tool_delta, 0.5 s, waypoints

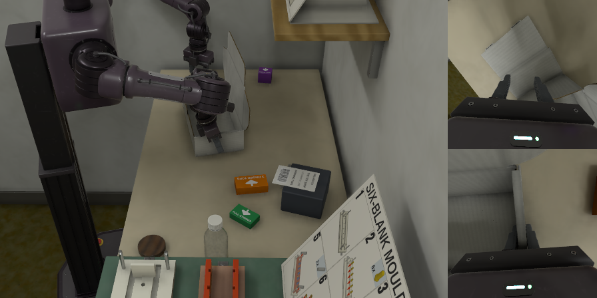R -35 1146 1403, 29 96 1, 20 -5 -98, 15. L -115 1088 1769, -1 100 1, 88 2 -48, 48. Base. Camera 1174, -1 64 77, 100 2 0

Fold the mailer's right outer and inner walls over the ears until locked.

R510525506499501499495 L524493525500500542485 B500500500
